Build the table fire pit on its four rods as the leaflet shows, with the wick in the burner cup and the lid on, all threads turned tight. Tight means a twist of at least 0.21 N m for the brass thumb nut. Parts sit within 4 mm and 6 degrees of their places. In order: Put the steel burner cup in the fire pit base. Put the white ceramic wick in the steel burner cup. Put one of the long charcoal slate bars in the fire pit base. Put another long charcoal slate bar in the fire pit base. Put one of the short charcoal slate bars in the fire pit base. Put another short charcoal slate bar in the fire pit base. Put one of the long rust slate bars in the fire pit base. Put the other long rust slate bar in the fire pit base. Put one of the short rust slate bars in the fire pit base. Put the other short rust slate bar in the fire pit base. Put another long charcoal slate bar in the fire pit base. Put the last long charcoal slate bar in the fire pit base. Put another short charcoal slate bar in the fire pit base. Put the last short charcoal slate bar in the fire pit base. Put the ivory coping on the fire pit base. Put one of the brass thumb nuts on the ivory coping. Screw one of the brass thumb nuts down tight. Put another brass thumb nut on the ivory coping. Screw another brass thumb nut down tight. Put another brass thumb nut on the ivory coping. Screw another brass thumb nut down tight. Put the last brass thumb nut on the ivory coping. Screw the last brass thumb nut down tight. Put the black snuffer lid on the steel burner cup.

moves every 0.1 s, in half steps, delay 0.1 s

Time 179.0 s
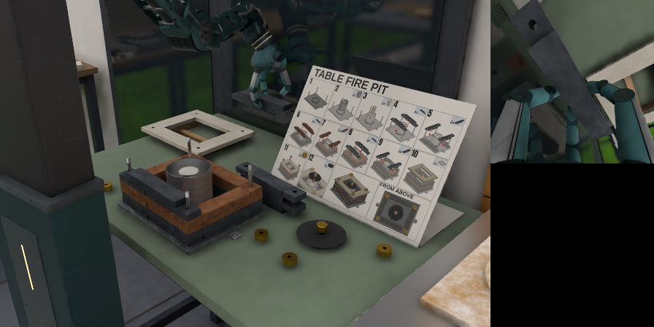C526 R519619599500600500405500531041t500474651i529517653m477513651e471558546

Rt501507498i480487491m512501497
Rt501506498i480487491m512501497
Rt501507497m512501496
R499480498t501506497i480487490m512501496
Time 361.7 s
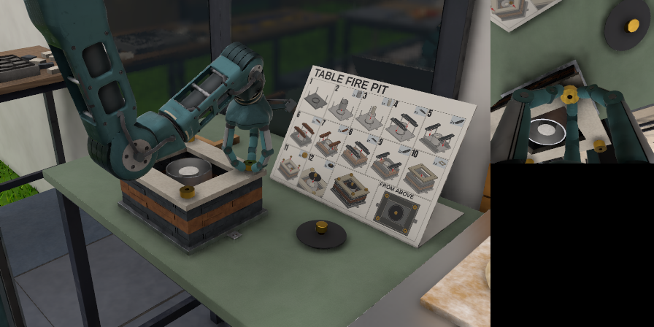C526 R505619496499600499479499402021t500476651i515508651m486508651e454583438

Ri466480473m532481473
hold
hold
Rt500513494i480488489m518489489
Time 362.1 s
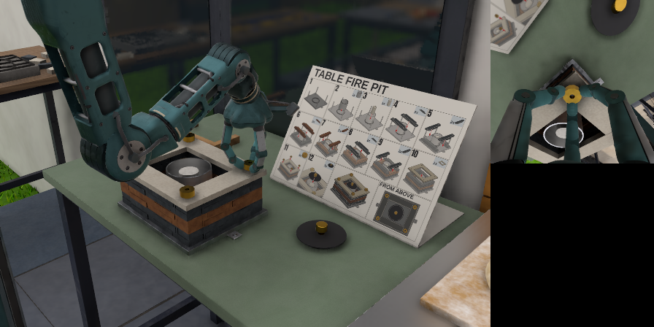C526 R504619497499600500450499413022t500479650i518511652m487508651e452584438

Rt500501500i499500500m501500500
Rt500499500i501500500m499500500
Rt500499500i501500500m499501500
Rt500498500i501501500m500500499
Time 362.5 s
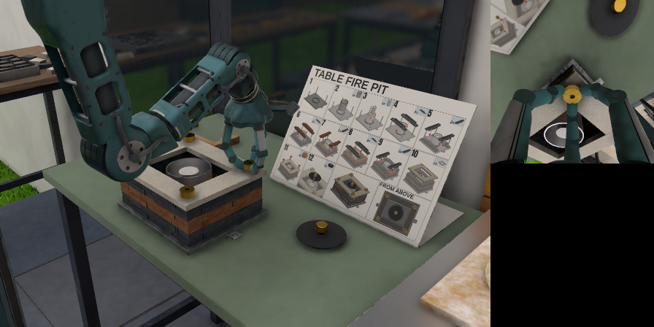C526 R504619497500600500450500413025t500478651i520511652m485509652e452584438

Rt500498500i502501500m500500499
Rt500498500i502501500
Rt500500499m501499498
Rt500502499
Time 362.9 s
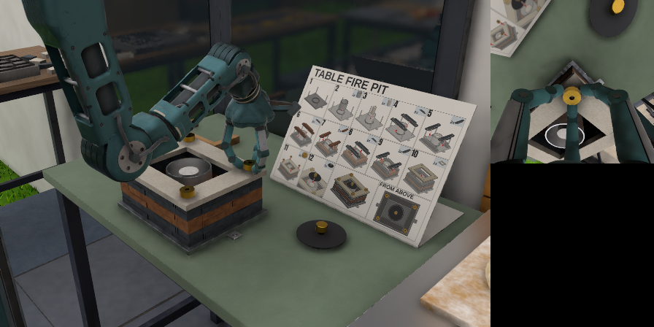C526 R505619497500600500448500414031t500475651i521512652m482511652e452584438

Rm502499498
hold
hold
Rm503498499
hold
hold
R500500500
Rm503498499
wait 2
R500474500t500496501i504503500m496502500
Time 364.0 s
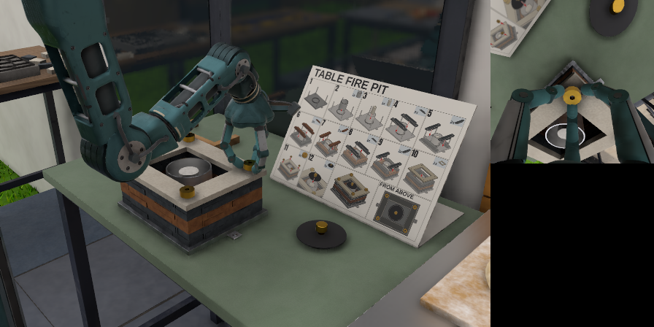C526 R505619497500600500448500414029t500477650i522513652m482510651e452584438

R497452501500496500500t500494502i505503500m492505501
R484454517500478500500t500494502m491505501
R469472535498458499500t500496501
R455486547498442499500t500497501m497502501
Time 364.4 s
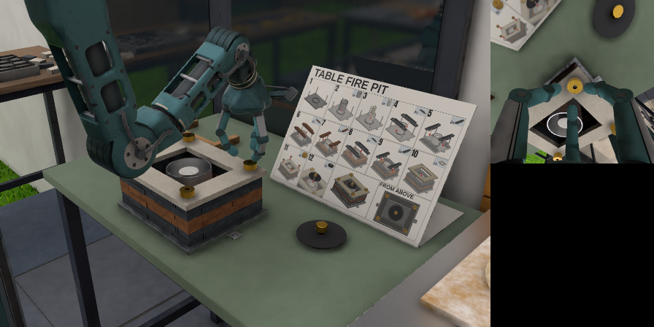C526 R503611499500600500457501410042t500471652i526515652m475514652e454583440

R448494554499432502500
R444500557499428502500
R446500558502428501500
R447500556502428501500
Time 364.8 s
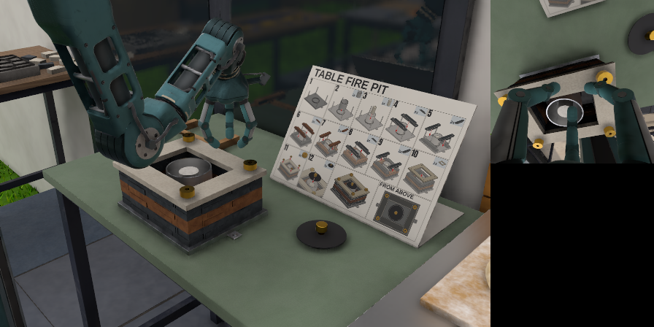C526 R492610510501600500504499400046t500469653i527515652m473516653e456582445

R447498556499428502500
R446498558499428502500
R446498558502428501500
R446500558502428501500
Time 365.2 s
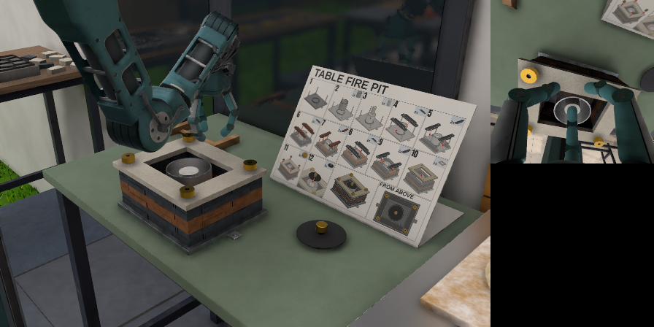C526 R481610522501600500553499415046t500469653i527515652m473516653e458579454

R447500556499428502500
R450502553499434502500
R457506547500442500500
R473522530502462501500
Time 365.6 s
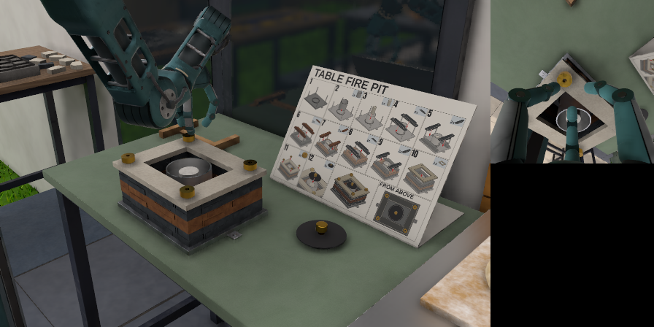C526 R470610533500600500587499451046t500469653i527515652m473516653e460573466

R488538513502482501500
R497540501
R501532498
R501518498
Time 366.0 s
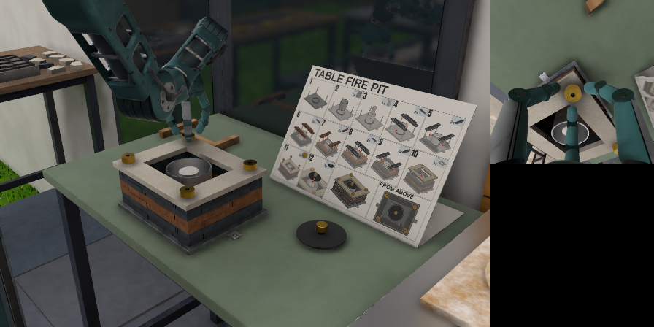C526 R468617536500600500593500463046t500469653i527515652m473516653e459572470

hold
hold
hold
Rt500506500i496497500m505497500
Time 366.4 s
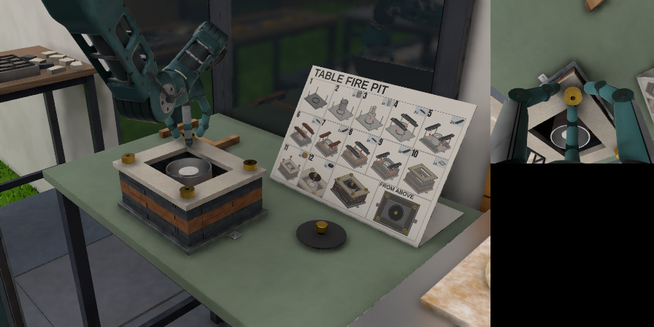C526 R468619536500600500593500462046t500469653i527515652m473516653e459572469

R503500499t500512500i491495500m510494500
Rt500513500i490494500m511494500
Rt500506500i491495500m505497500
Rt500501500i496497500m505497500
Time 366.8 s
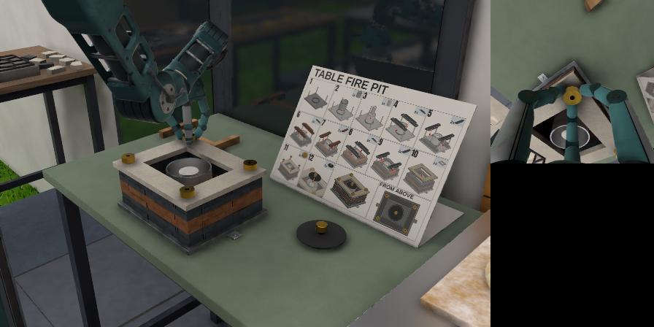C526 R468619536500600501593500462026t500479653i519511653m482511653e459572469

R500500500500508500500t500511495i489494494m512493494
R501500498500546500500t500519490i479488487m522487486
R500500500500586500500t500522488i476486484m525486483
R500498500500610500500t500519491i481489488m521488487
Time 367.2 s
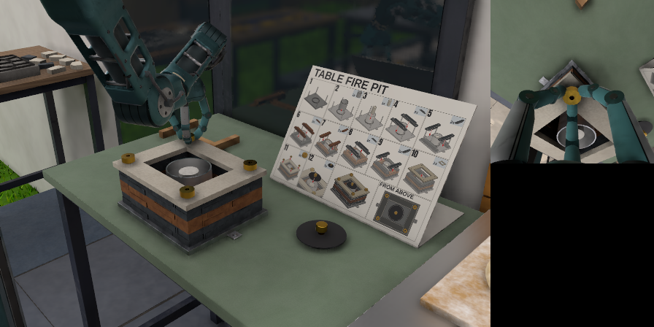C526 R468619536500600500583500444022t500480653i517510652m484509652e458573467

R499498502500616500500t500523488i477486485m524486484
R504498500501618498500t500524487i471483481m525485482
R505500498502610501500i469481479m527484481
R503498499503572499500i471483480
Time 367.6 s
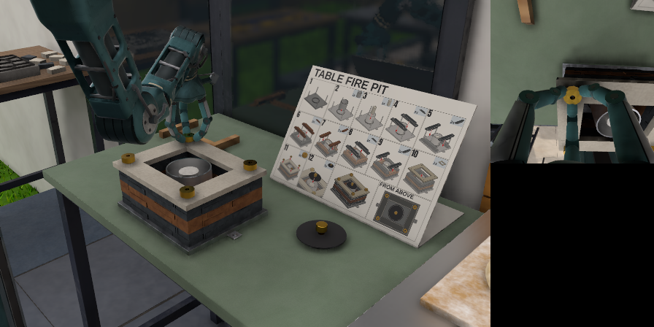C526 R468619536500600499527499404022t500481652i518510652m484509652e452578459

R502498501501530498500t500525486i473484481
hold
Rt500523487i472483481m526485482
Rt500517491i478487487m520488487
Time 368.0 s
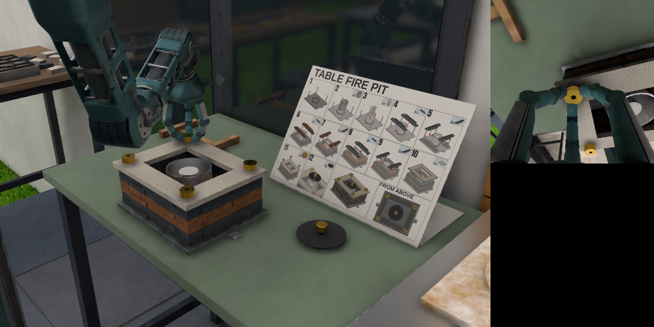C526 R468619537500600500497500400021t500482652i518511652m485509651e450579457

Rt500506498i492495497m507496497
Rt500499500i501500500m499500500
Rt500499500
Rt500499500i501501500m499501500
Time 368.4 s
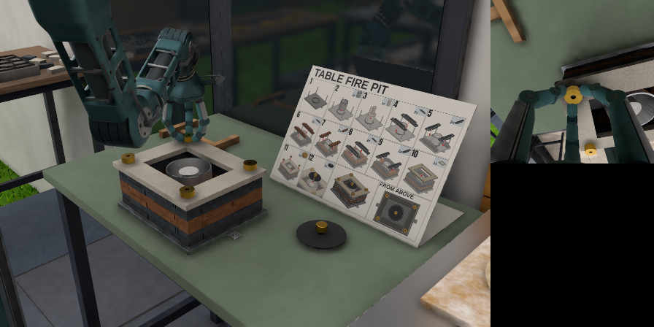C526 R468619536500600500497500400025t500480653i520511652m483510652e450579457

R503502497500502500500t500499499i502501499m499501499
R503502499t500495499i505503500m495503500
Rt500492499m493504500
Rt500493500i503502501
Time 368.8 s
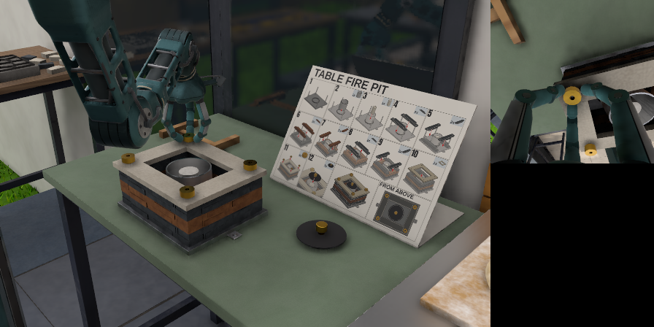C526 R468619536500600501495501400033t500476652i523513652m480512652e450579457

Rt500497500m497502500
hold
hold
R500478500
R504458495
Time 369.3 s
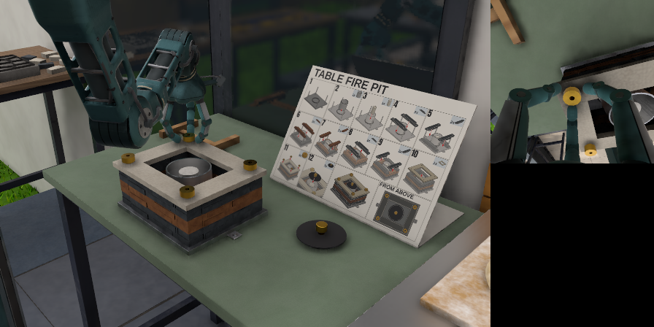C526 R468619536500600500495500400041t500471652i525514653m475514652e450579457

R524452477500504500500
R548462455498510499500t500499501i501501500m499501501
R568478435498514499500
R576490425500514500500m499501500
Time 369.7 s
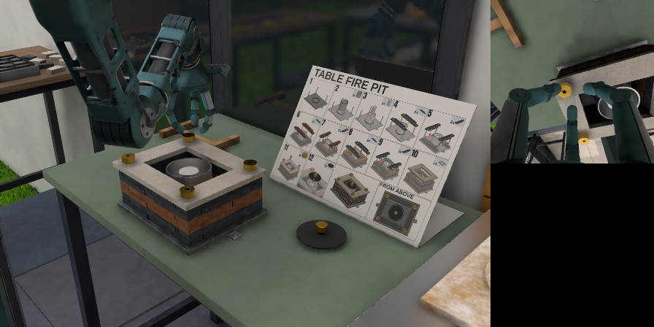C526 R471611533500600501494501400041t500471652i525514653m475514652e452579457

R576500419500516500500
R574500420500516500500
R575500421498518499500
R577500423498518499500
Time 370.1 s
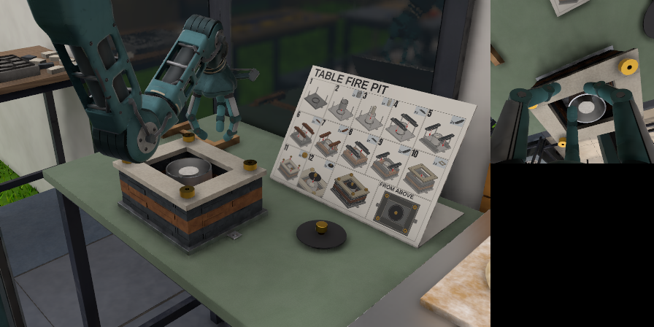C526 R488609516500600501481501402043t500470653i526515653m474515652e454582448

R579502426498518499500
R581506427498518499500
R586508431500518500500
R588512437500518500500
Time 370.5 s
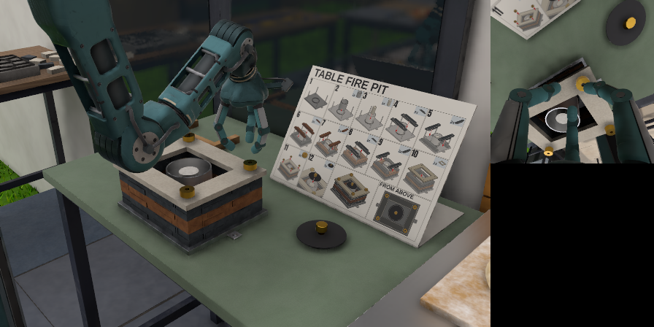C526 R505610500500600500469501405043t500470653i526515653m474515652e457582442

R591516442498518499500
R588522443498516499500
R588528443498516499500
R583538443501516498500
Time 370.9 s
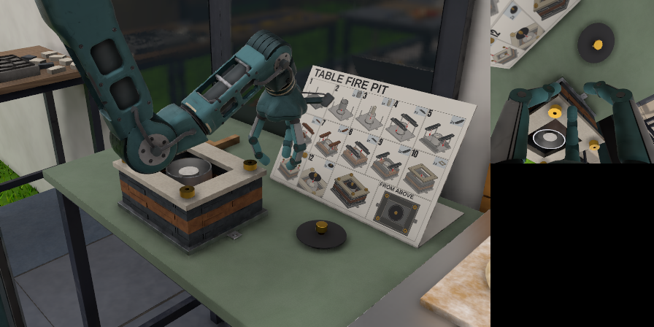C526 R523613487500600500457500410043t500470653i526515653m474515652e463581440

R576554447501514498500
R562566454499510497500
R541566469498506499500
R519556484
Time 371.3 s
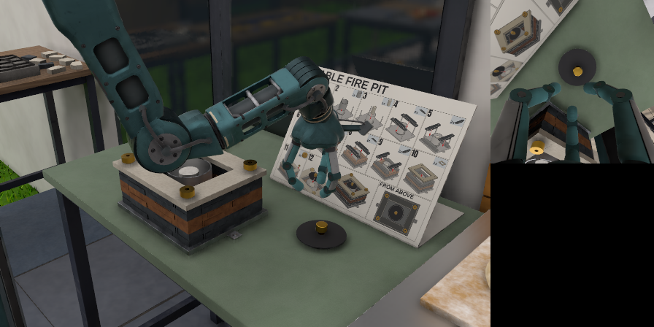C526 R539624476500600500448500414043t500470653i526515653m474515652e469580438

R507534494501502498500
hold
hold
R497500501
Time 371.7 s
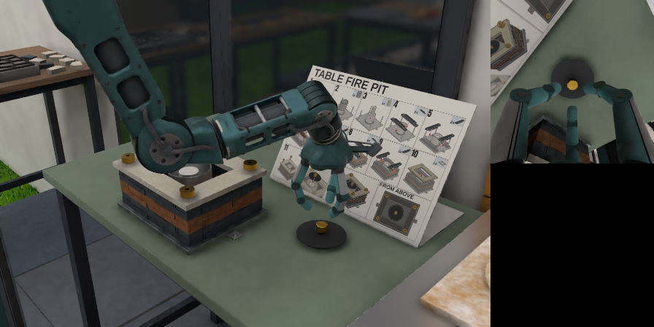C526 R542632474500600500447500415043t500470653i526515653m474515652e470580437

R497504501
R497524501
R497542501497500501500
R498548499
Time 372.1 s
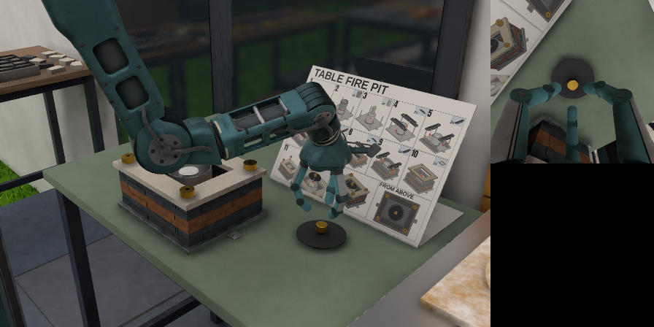C526 R541633474500600500447501415043t500470653i526515653m474515652e469580437

R500542500t500504500i497498500m502499500
R500534500t500509500i492495500m507496500
R500526500t500513499i489494499m510494500
R500516500t500509499i490494499m510494500
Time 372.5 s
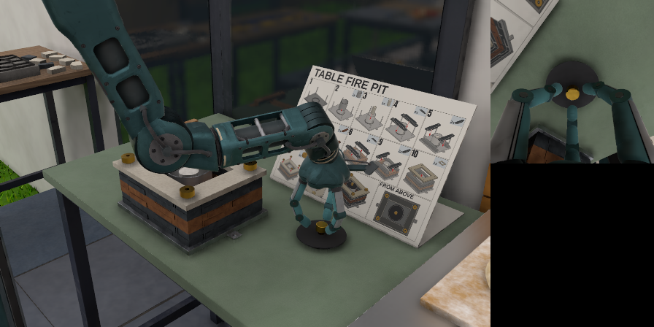C526 R541642474500600499447499415037t500474653i523513653m476514652e470580437

Rt500506500i495497500m505497500
Rt500499500i501500500m505497500
Rt500505498i493496497m506496497
Rt500510495i487492493m511493493
Rt500512494i484491491m513492492
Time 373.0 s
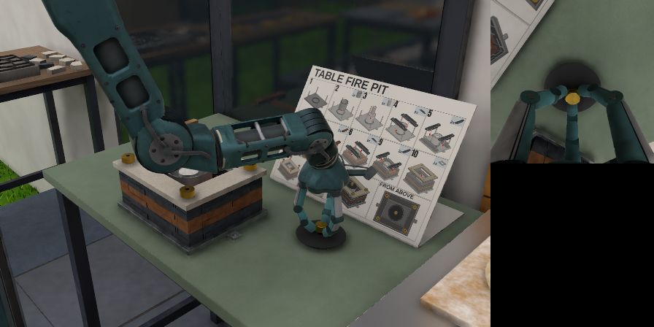C526 R541644474500600499447499415020t500482652i516510653m485509653e470580437

hold
hold
R500478500
R500454500
R502424501
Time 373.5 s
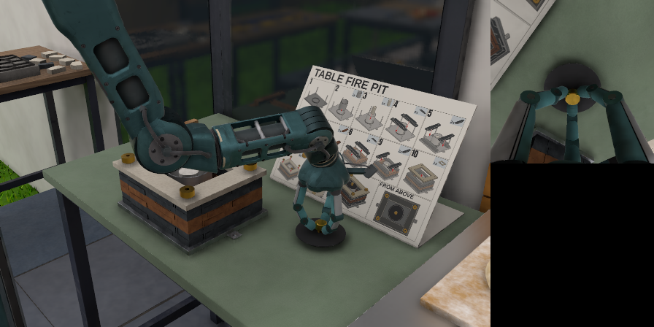C526 R541642474500600499447499415018t500483652i516509652m485509652e470580437

R499404502t500511495i485491492
R493394508500498500500t500513494i483490490m515491491
R482398518500494500500t500514493i481488489m517490490
R460416535500488500500t500515493i480488488m518489489
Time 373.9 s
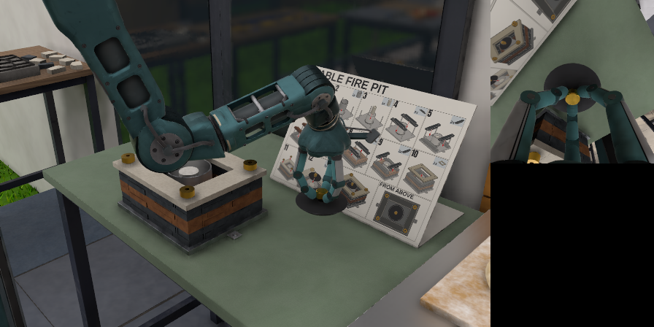C526 R540623475500600500448500415018t500483652i516509652m485509652e470579438

R440434553499482502500
R423456562499478502500i481488488
R414470562499476502500
R408482557501474503500
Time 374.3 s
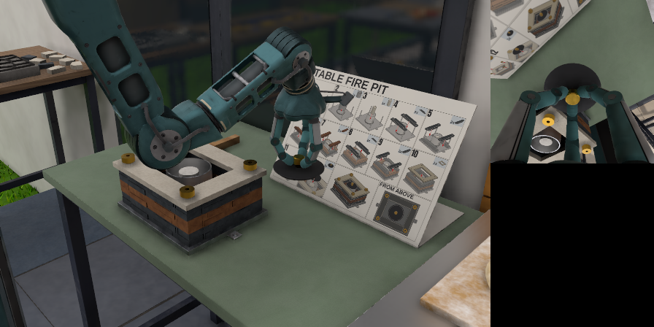C526 R527610486501600499459500409018t500483652i515509652m485509652e468580441

R405486552502474501500
R403492547502474501500
R401494542499472502500
R398498534499472502500
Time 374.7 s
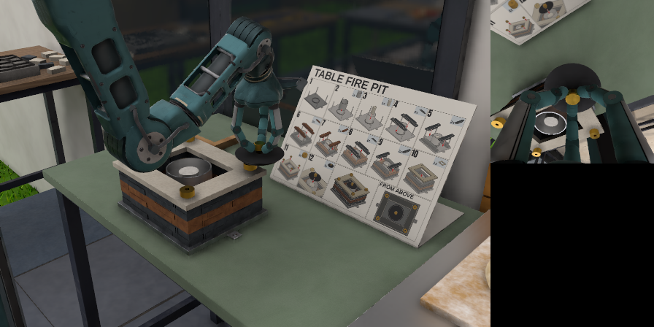C526 R507608496500600500477500403018t500483652i515509652m485509652e460582442

R394500528500472500500
R392500521502472501500i481487488
R395500514501472503500
R407508505501474503500i481487488
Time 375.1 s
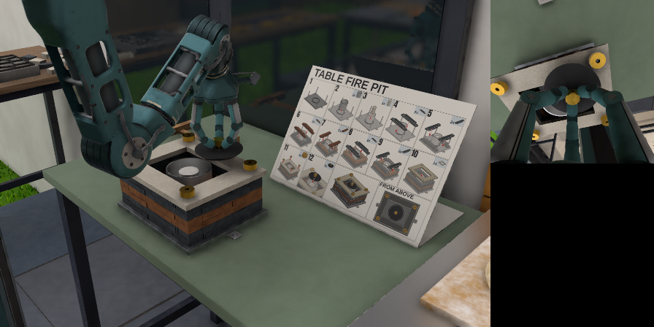C526 R485608502501600500498500400018t500483652i515509652m485509652e451583440

R422518501499478502500i481487488
R449526499499484502500i481487488
R470530499i481487488
R489522500502496501500i481487488
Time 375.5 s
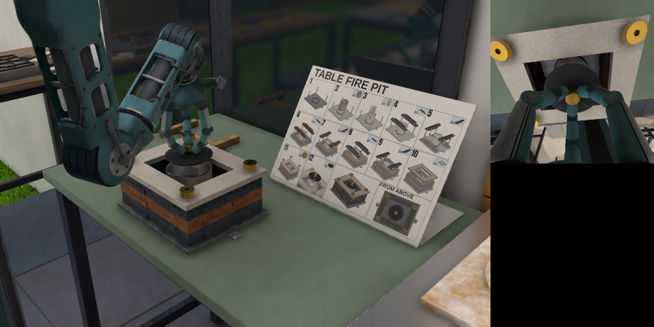C526 R472611502500600499511499401018t500483652i515509652m485509652e446584434

Ri481487488
Ri481487488
Ri481487488
Ri481487488
R501502498500502500500i481487488
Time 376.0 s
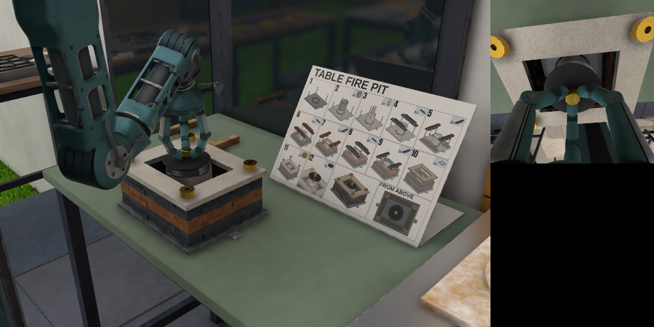C526 R470614502500600500513500401018t500483652i515509652m485509652e444585432

R503504499t500515492i481487488
R503506499i481487488
R502506501i481487487
R502510501i481487487
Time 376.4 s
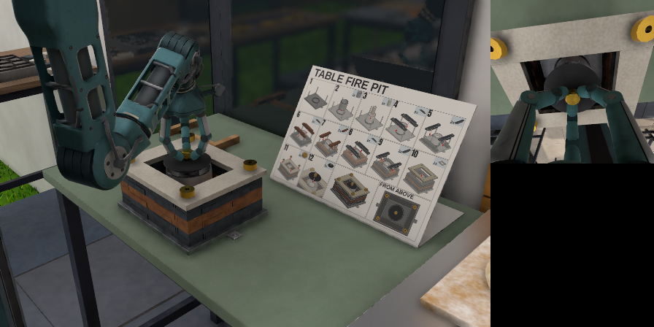C526 R471615502500600500512500401018t500483652i515509652m485509652e444585432

R500514500i481487488
R501516498i481487488
R501514498i481487488
R500508500i481487488
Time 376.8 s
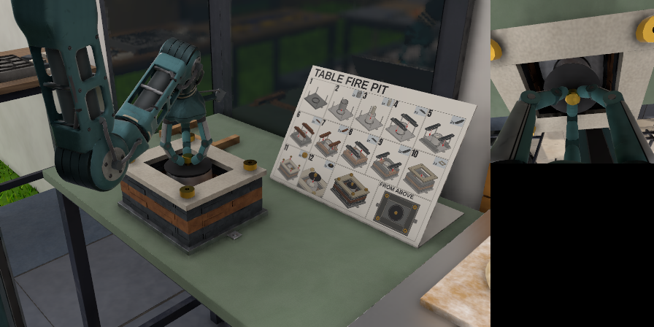C526 R471618502500600500512500401018t500483652i515509652m485508652e444585431

Ri481487488
Ri481487488
Ri481487488
Rt500511495i486490492m514492493
Rt500504499i495496498m505497498
R500498500t500499500i501500500m499500500
Rt500499500
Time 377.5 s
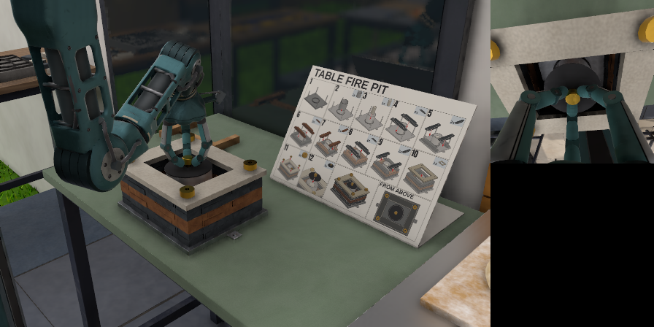C526 R471619502500600500512500401019t500483652i516509652m485509652e444585431

Rt500498499i501501499m499501499
Rt500498499i502501499m498501499
Rt500494500i505503500m495503500
Rt500492500i507504500m493504500
Rt500493501m494504501
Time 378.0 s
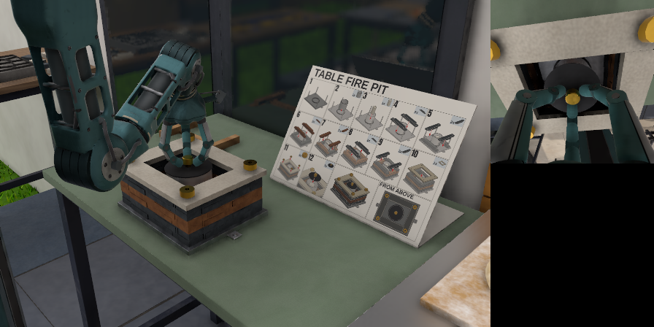C526 R471618502500600500512500401029t500477652i520512652m481511652e444585431

R500498500i503502500
R501482498
R500460500
R496430500
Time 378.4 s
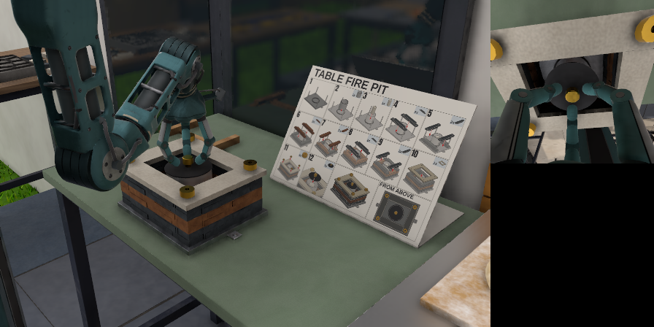C526 R471617502500600500512500401039t500472653i524514652m476514652e444585431

R490406504t500498500i501501501m498501500
R477398510500496500500t500493500i506504501m494504500
R459400516500494500500t500488500i511506500m489506500
R434418519499492502500t500484500i514508500m486508500
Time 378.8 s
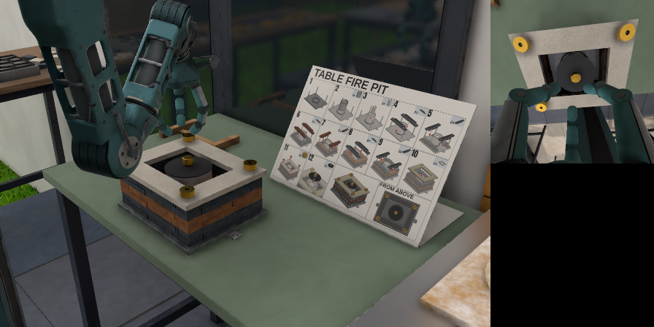C526 R468597503501600501514501401047t500468653i527516653m472516653e448584439

R414440521497490501500t500483500i516509500m484509500
R413464517497490501500t500487500i512507500m488507500
R428482512499492502500
R457494504499494502500
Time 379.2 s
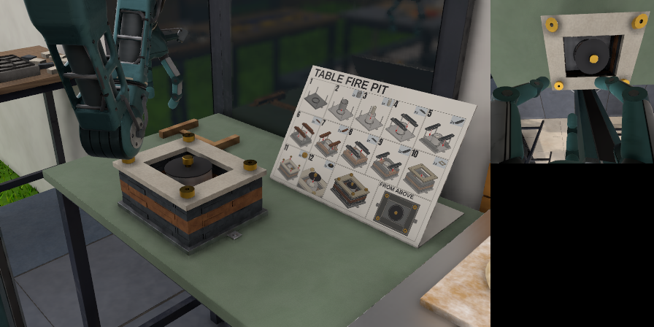C526 R451586507501600500520500402085t500449653i544525653m456525653e447581451

R483500500
Rt500499500
hold
R502500501
